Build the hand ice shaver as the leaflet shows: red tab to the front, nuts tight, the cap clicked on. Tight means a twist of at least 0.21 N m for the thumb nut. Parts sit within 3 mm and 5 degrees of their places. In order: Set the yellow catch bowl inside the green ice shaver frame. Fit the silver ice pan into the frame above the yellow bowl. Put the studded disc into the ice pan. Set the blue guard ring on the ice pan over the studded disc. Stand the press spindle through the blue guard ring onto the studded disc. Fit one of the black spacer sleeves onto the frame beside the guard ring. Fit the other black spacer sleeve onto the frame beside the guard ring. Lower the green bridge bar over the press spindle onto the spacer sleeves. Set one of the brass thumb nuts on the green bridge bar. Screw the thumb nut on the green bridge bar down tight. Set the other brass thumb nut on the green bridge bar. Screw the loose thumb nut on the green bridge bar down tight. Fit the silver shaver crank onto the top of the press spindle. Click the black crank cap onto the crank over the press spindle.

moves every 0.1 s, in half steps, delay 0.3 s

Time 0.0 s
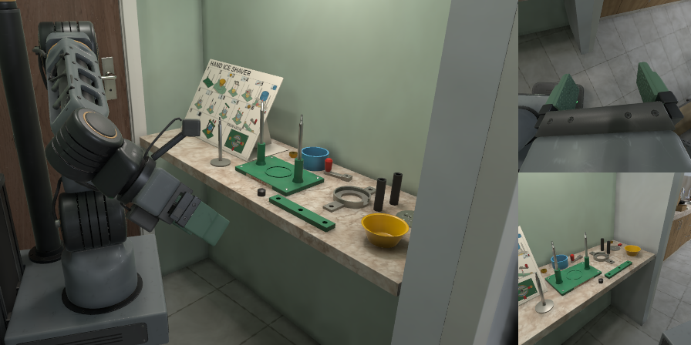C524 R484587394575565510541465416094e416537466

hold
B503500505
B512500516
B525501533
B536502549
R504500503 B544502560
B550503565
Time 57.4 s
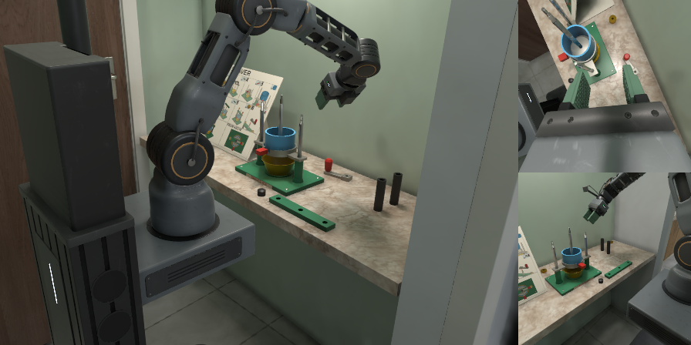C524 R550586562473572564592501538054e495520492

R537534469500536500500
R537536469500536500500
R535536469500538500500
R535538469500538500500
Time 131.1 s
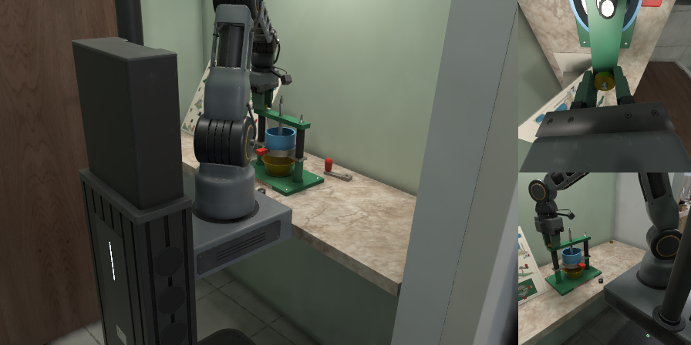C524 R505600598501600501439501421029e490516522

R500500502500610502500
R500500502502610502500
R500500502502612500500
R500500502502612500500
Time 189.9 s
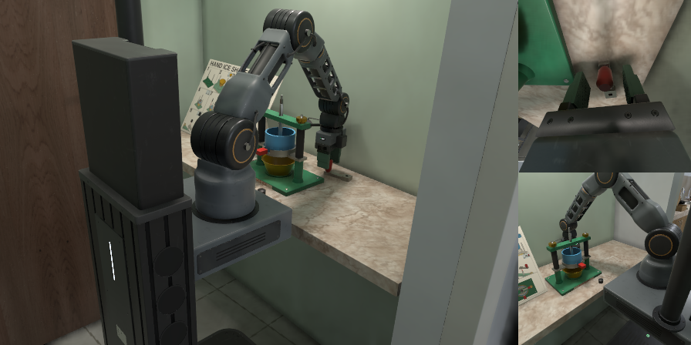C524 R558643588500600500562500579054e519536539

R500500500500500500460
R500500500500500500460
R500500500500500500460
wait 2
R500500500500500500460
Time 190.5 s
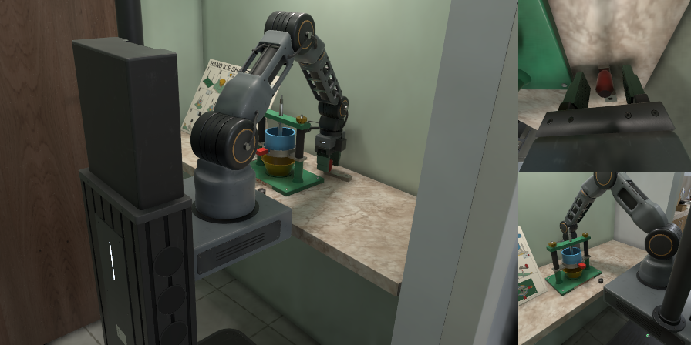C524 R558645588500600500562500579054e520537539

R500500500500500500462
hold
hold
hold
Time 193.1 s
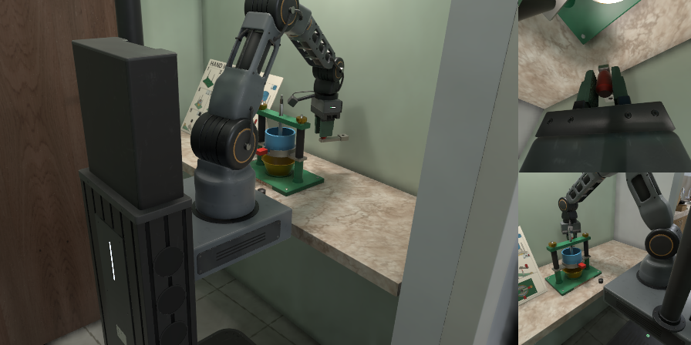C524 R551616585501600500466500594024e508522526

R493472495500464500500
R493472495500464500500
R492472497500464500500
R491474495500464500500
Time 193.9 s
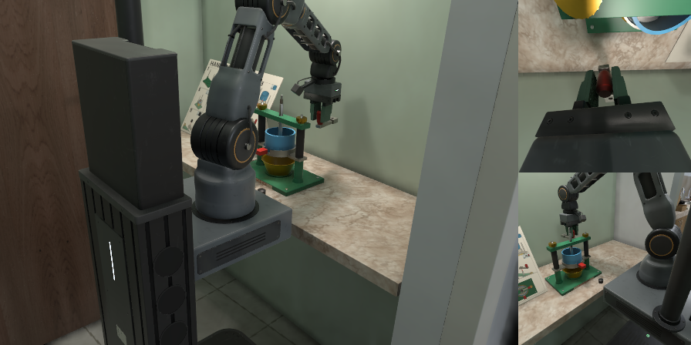C524 R548604582501600500422501563024e503518520

R491474495498464500500
R491474495498464500500
R489474492500464500500
R489474492500464500500
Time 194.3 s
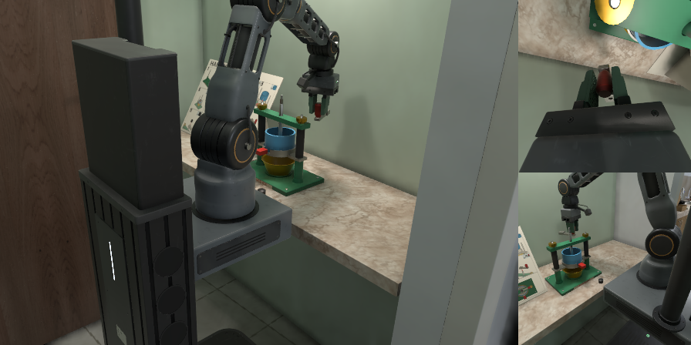C524 R546598581501600500408501538024e501516517

R489474492500464500500
R489474492500464500500
R489474492500464500500
R489474492500464500500
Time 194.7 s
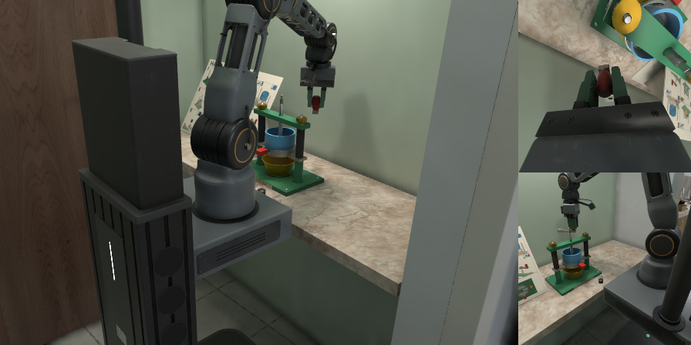C524 R543592580501600500401501512024e498515514

R487476492500464500500
R485476490500462500500
R485476490500462500500
R485476490500464500500
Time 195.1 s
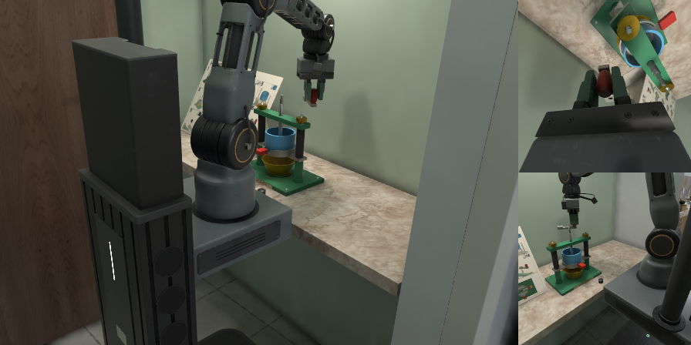C524 R541587578501600500401501484024e496513511

R484476487500464500500
R480474485500464500500
R473474480500466500500
R467478475500470500500
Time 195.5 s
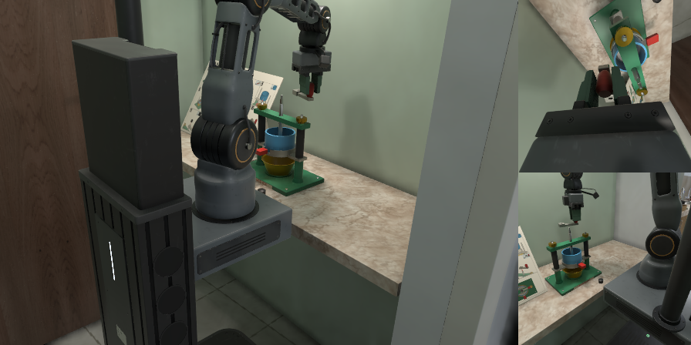C524 R538582576501600500410501457024e493512507

R472490473500480500500
R479502479500490500500
R488506488
hold
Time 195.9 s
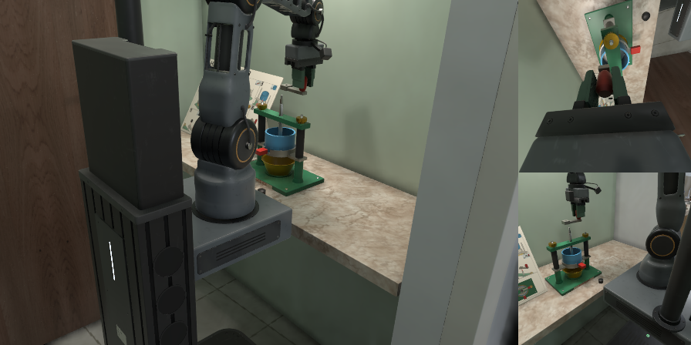C524 R532577571502600501422502437024e489511501

hold
hold
R500508500498500502500
R500516500
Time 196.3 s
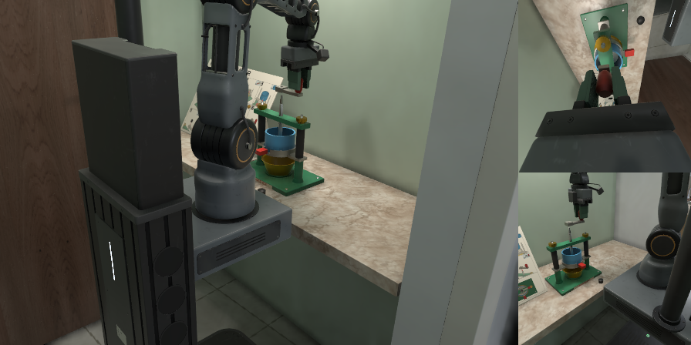C524 R529578569502600501424502435024e486510497

R502522500
R500522500
R500522500
R500522500
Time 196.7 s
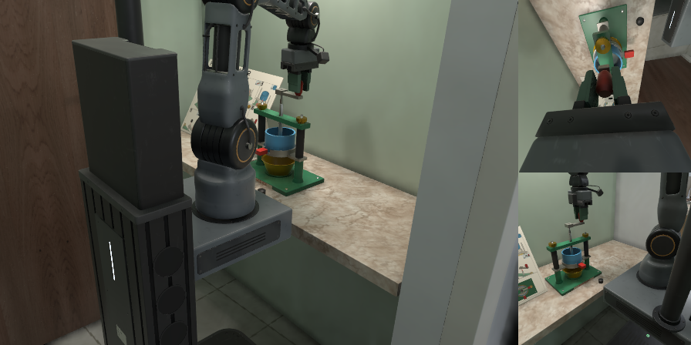C524 R530580569501600500424500435024e487510498

R500520500
R500518500500502500516
R500512500
R500504500500500500500
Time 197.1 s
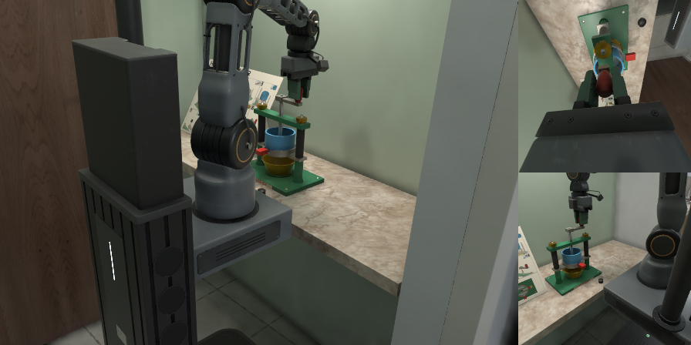C524 R530584569501600500424501435024e488511499

hold
hold
hold
hold
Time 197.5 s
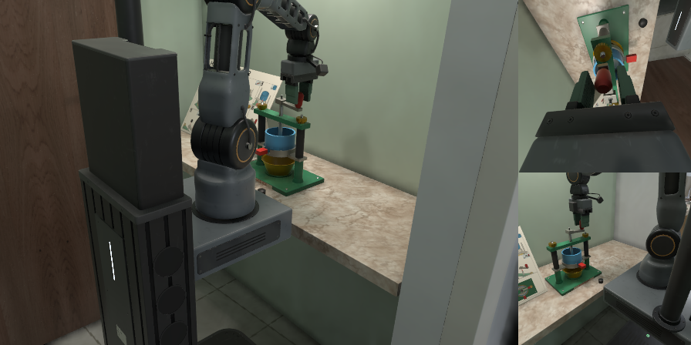C524 R530587569501600500424501435040e488511500

hold
R500482500
R500464500
R500446498
R500438500
R500446500
R500462500
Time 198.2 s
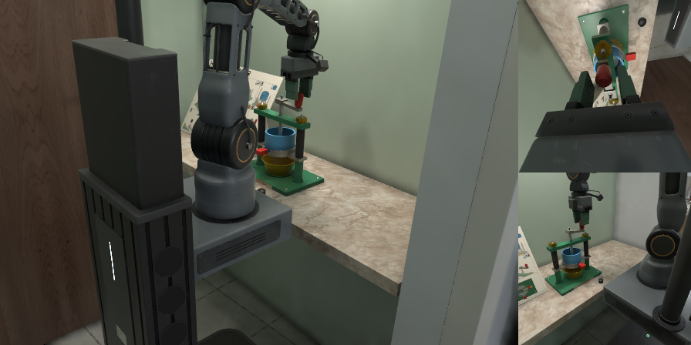C524 R530584569501600500424501435040e487511499

R500480500
hold
hold
hold
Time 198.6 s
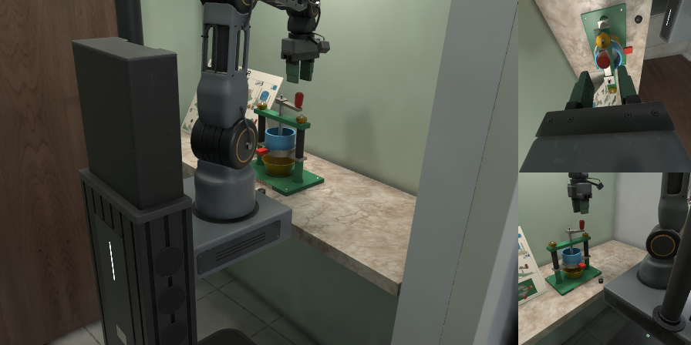C524 R530573569501600500424501435040e486510497

B496500500
B485500500
B470500500
B457500500
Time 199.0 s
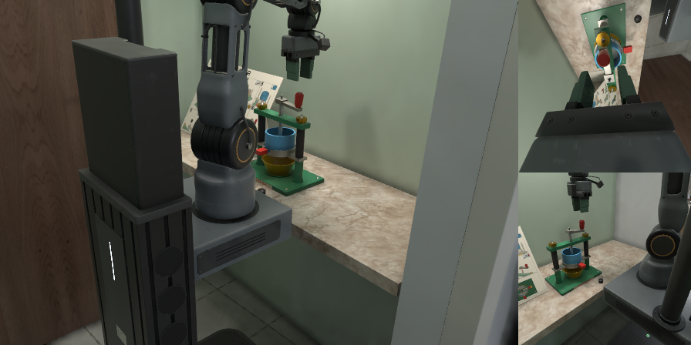C524 R530571569501600500424501435040e486510497

B448500500
B444500500
B445500500
B452500500
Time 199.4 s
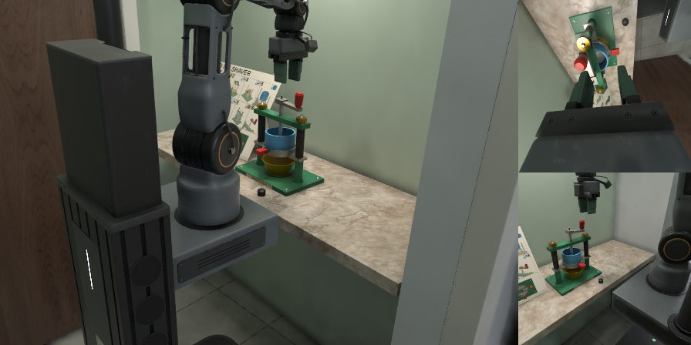C524 R519571560501600500424500435040e477510490

B464500500
B478500499
hold
hold
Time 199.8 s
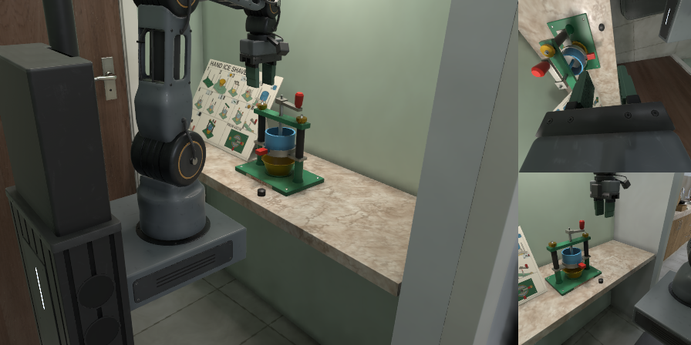C524 R502571545501600500424501435040e460510474

hold
hold
hold
hold
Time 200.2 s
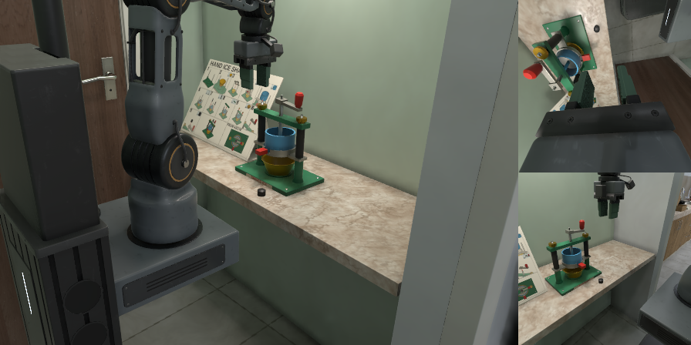C524 R499571543501600500424501435040e456510471

R502518500500498498514
R504538503499496496500
R507556505495488491500
R509566505492480485500
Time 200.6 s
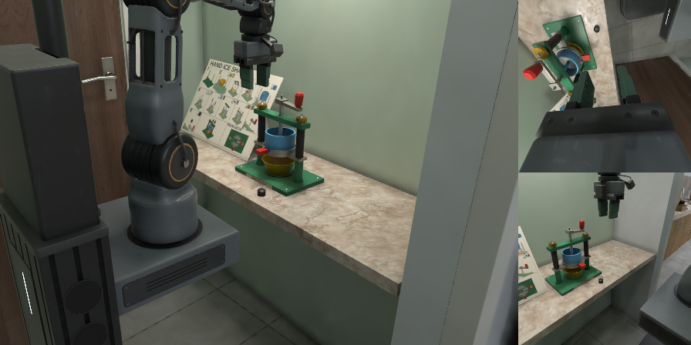C524 R499572543501600500424501435040e456510471

R510566504491474480500
R510564504489472478500
R510562504490472476500
R509562505490472476500
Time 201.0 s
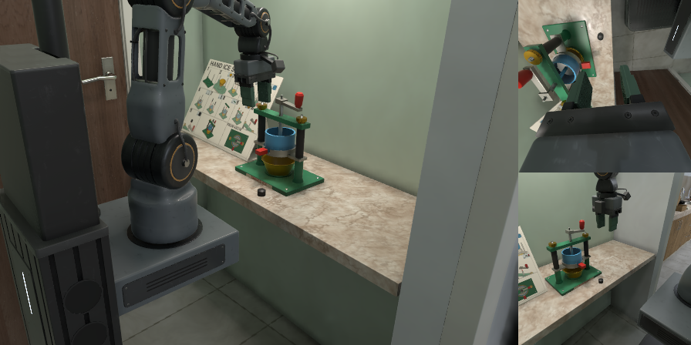C524 R501584544510599496432504427051e457511474

R509562505489472478500
R511562506491472478500
R511560506491472478500
R509560505489472478500
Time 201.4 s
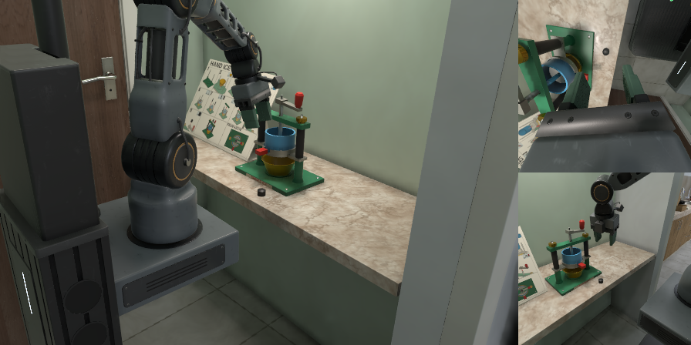C524 R503598545528596492450508414054e459511479

R509562505490472476500
R509562505490472476500
R509560505489472478500
R509560507491472478500
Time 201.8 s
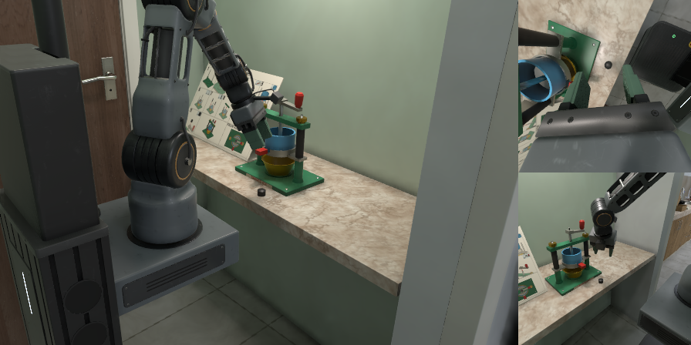C524 R505612546545589493471507405054e461513486

R509562507491474480500
R509564507493478483500
R507554505496486489500
R504540503499494494500
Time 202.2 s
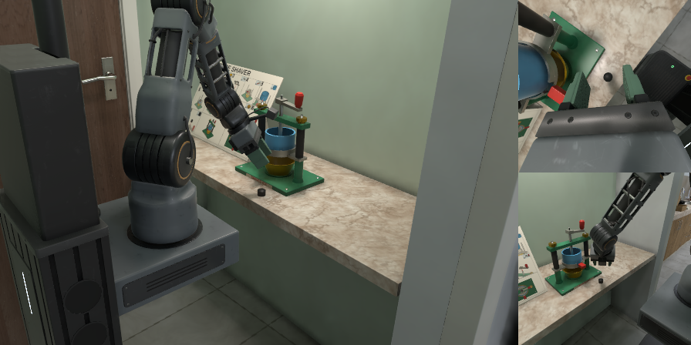C524 R507625547560580498492503400054e463517497

R502520502
hold
R500500500
hold
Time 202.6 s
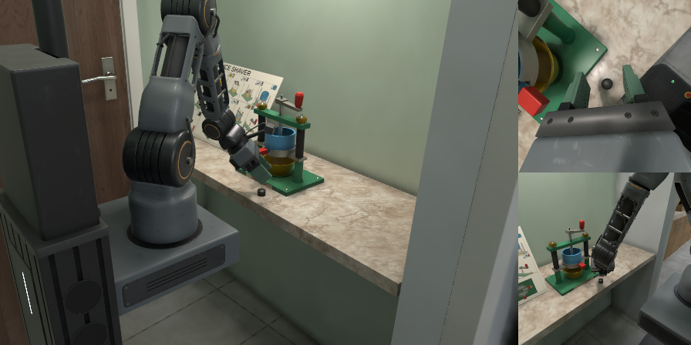C524 R508636548565576500501500400054e465523508

R500502500
R502514500
R502528502
R502538502
R500538502
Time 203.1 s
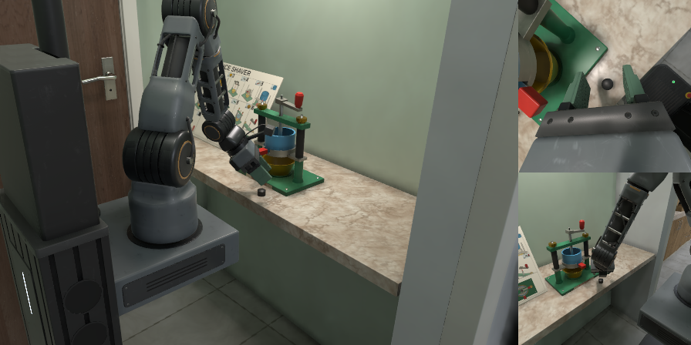C524 R508636548565576501501500400054e465524509

R500532500
R500522500
R500512500
hold
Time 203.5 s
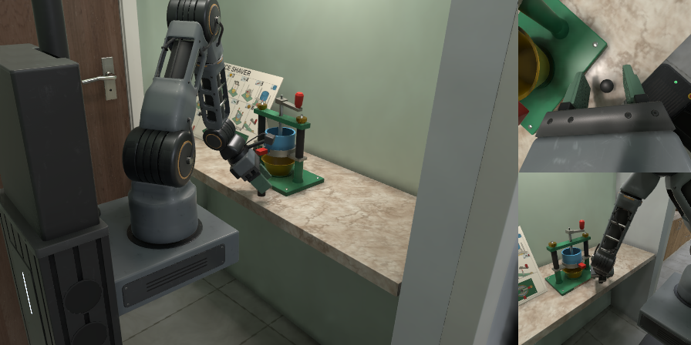C524 R508643548565576500501500400054e467528515

hold
R500498500500500502460
R500498500498500502460
R500500500500500500460
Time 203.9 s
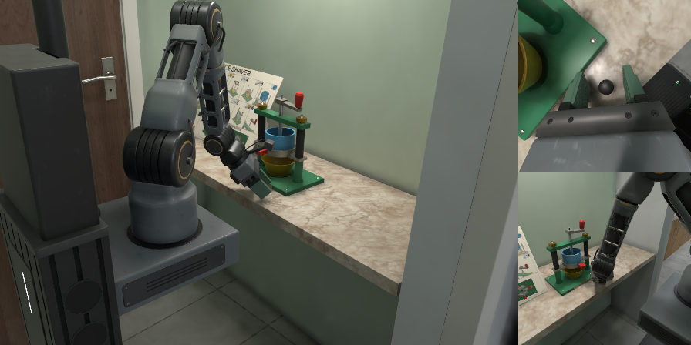C524 R508646548565576500501500400054e467530517

hold
hold
R500500498500500500460
R500500498500500500463
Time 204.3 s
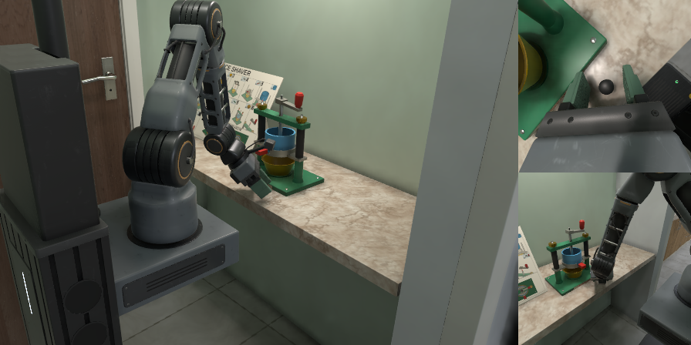C524 R508646549565576500501499400054e467530517

hold
hold
hold
hold
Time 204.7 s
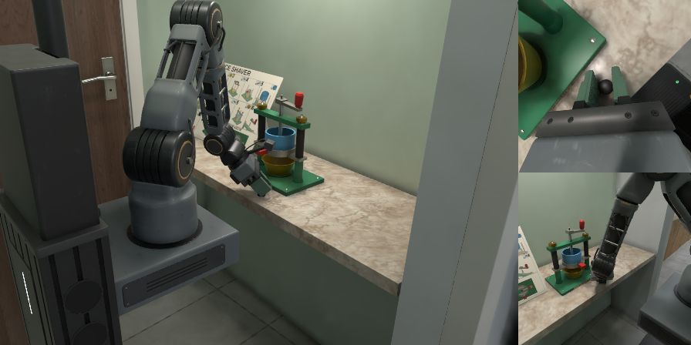C524 R508646548565576500501500400023e467530517

hold
R501484508500498500500
R500466514500496500500
R501446520500492500500
R504432527500486500500
R505418531500478500500
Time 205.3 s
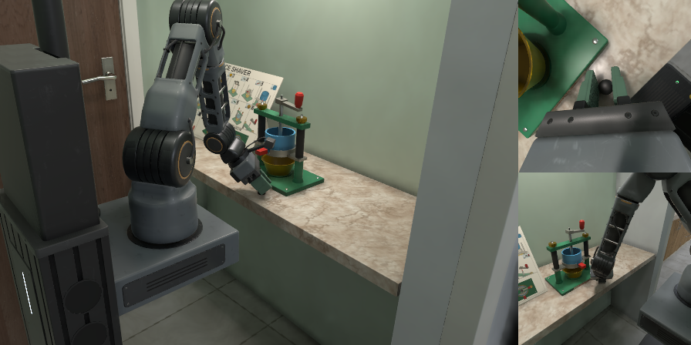C524 R508644549565576501502500400023e467529516

R507408531500472500500
R507406531500470500500
R509408532500470500500
R510414530500470500500
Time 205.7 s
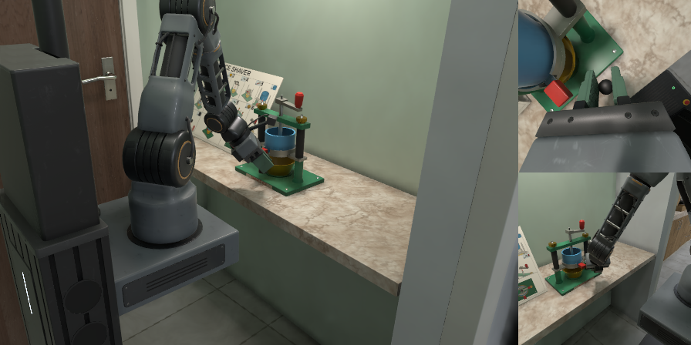C524 R509631555564576508512500401023e465522506

R510420528500472500500
R510426526500474498500
R510430526500476498500
R510434526500478500500
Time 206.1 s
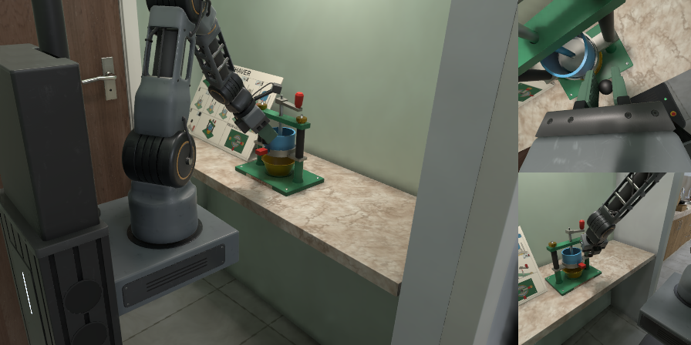C524 R511609562560576524537500407023e461515492

R510438526500480500500
R512442526500480500500
R514444526500480500500
R519446531500482500500
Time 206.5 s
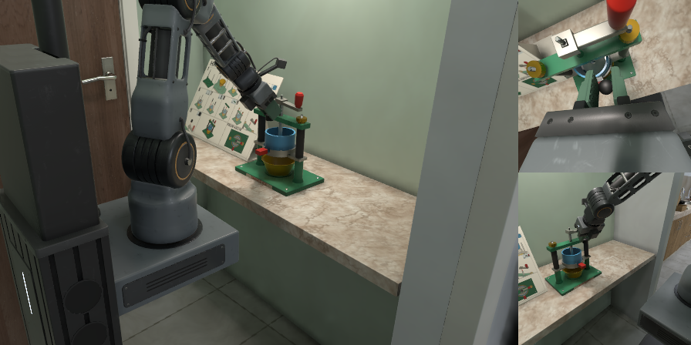C524 R513594568556576534552501415023e460512484

R523450536500486500500
R523470534
R520490525500496498500
R512498514
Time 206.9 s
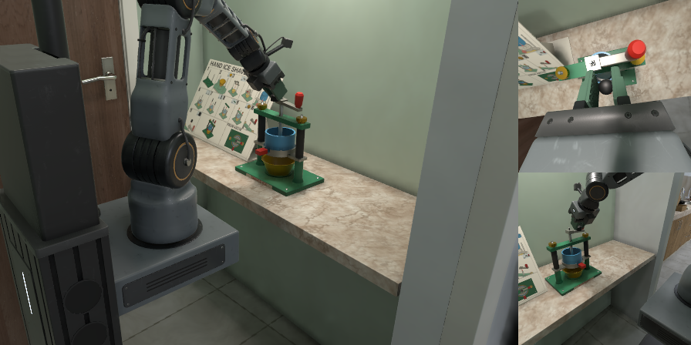C524 R516582574550576542563501422023e460512482

R503500505500500500500
hold
hold
R502500512
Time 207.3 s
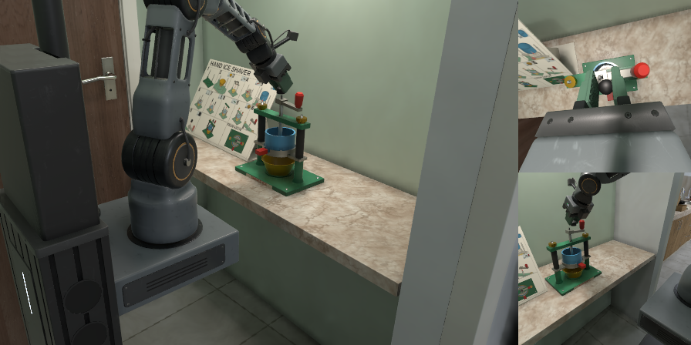C524 R520579579550575543565500424023e462513485

R506502525498500500500
R508506526
R505510517
R503510509
